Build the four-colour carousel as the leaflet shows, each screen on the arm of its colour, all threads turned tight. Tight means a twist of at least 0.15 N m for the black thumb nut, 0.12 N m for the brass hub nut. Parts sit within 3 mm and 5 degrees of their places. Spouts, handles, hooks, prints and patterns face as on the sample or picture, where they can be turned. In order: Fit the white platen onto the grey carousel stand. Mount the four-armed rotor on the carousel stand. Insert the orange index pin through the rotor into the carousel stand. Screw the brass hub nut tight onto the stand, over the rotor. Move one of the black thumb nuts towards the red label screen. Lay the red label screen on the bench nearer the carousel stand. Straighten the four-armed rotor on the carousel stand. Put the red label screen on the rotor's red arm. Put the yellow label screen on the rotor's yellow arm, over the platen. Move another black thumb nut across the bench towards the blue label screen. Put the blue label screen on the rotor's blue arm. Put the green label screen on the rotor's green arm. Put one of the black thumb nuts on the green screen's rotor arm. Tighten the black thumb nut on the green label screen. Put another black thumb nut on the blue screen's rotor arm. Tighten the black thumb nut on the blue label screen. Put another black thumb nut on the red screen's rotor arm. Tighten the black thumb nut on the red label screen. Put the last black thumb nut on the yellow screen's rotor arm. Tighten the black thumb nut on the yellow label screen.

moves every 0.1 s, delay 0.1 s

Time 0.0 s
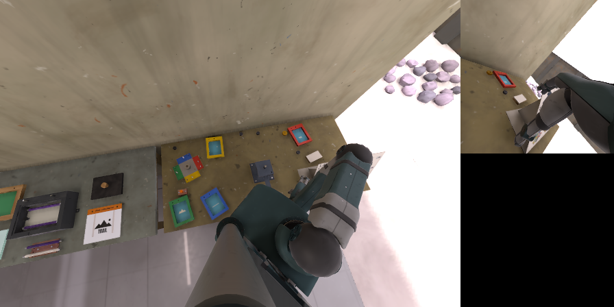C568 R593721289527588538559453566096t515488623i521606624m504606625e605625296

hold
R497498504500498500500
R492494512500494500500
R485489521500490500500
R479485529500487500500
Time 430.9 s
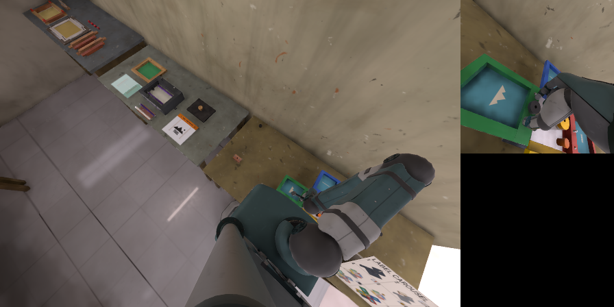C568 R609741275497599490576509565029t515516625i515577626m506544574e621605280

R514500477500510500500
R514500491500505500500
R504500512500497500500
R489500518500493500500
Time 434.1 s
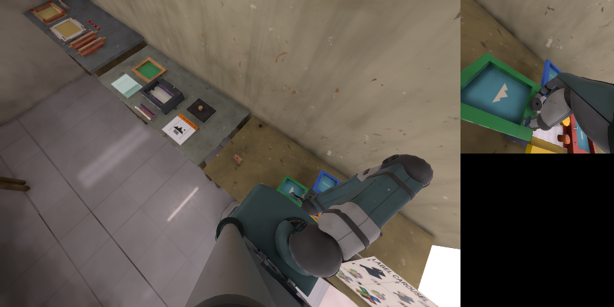C568 R611741273497599490579509561030t515516625i515579626m506544574e622606279

R504500512500497500500
R489500517500493500500
R482499509500494500500
R497499490500502500500
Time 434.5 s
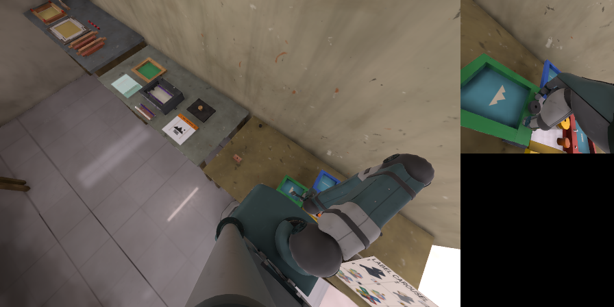C568 R610741275497599490576509564029t515516625i515577626m506544574e622605278

R514500478500509500500
R514501492500505500500
R504500512500497500500
R489500518500493500500
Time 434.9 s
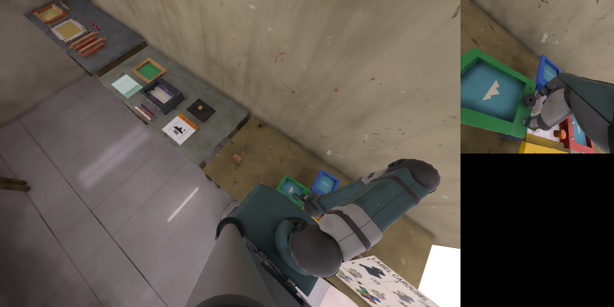C568 R612741274497599490579509561029t515516625i515577626m506544574e623605278

R482500509500494500500
R497500490500502500500
R514500478500510500500
R514500492500505500500
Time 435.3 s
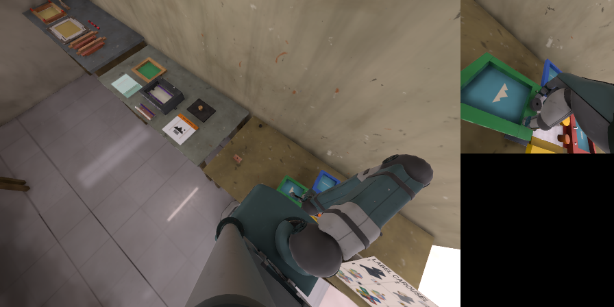C568 R611741273497599490579508561030t515516625i515579626m506544574e622606279

R506500512500497500500
R500500515
R500500507500498500500
R501499500
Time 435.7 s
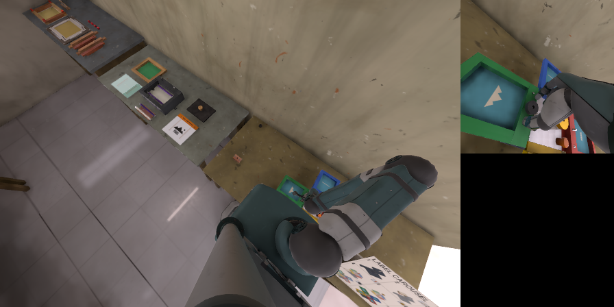C568 R613741275497599490578509562029t515516625i515577626m506544574e623604277

hold
R498500500
R489500503500497500500
R483500502500496500500
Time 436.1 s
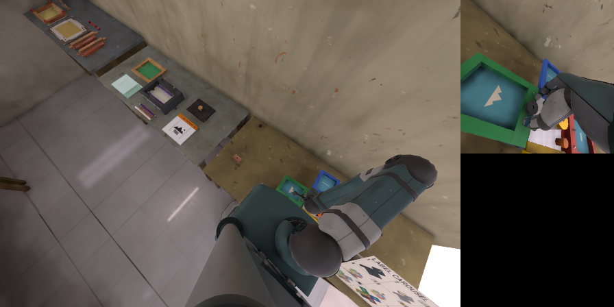C568 R612741275497599490578509562029t515516625i515577626m506544574e623604278

R496500489500503500500
R512500478500510500500
R514500492500506500500
R505500512500497500500
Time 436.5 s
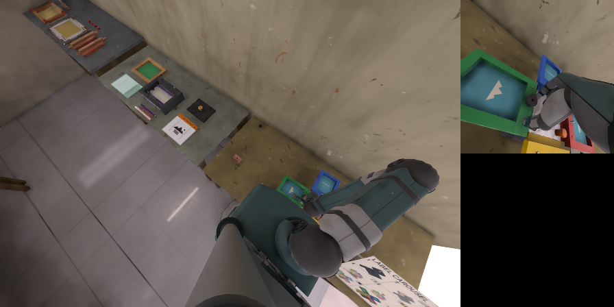C568 R612741271496599490581509558030t515516625i515578626m506544574e624606276

R490500517500492500500
R482500509500493500500
R496500490500502500500
R513500478500510500500
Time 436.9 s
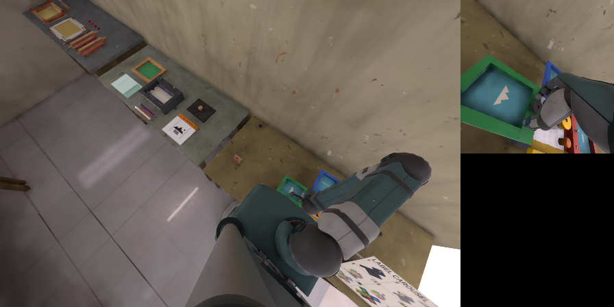C568 R610741273497599490577509563030t515516625i515578626m506544574e623606278

R514500492500506501500
R504500512500497500500
R489500518500492499500
R482500510500493500500
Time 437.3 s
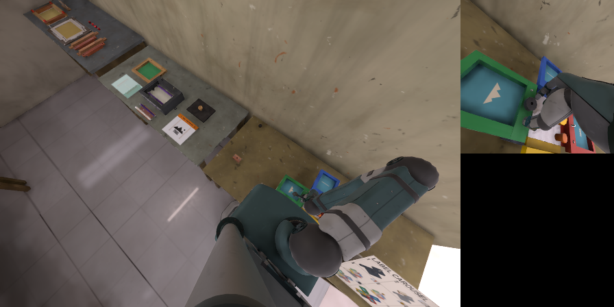C568 R612741275497599490578509562029t515516625i515577626m506544574e623605277

R497500490500502500500
R514500477500510500500
R514500491500506500500
R504500513500497500500
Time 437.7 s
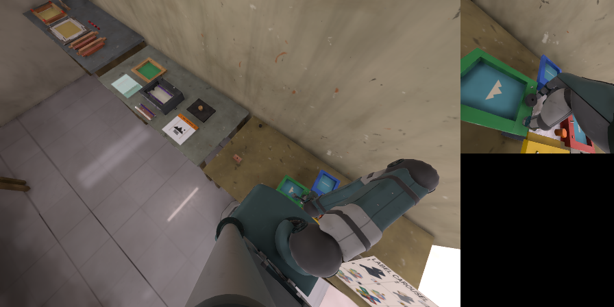C568 R612741272496599491581509558029t515516625i515578626m506544574e624606276

R489500518500492500500
R482500509500494500500
R497500490500502500500
R514500478500510500500
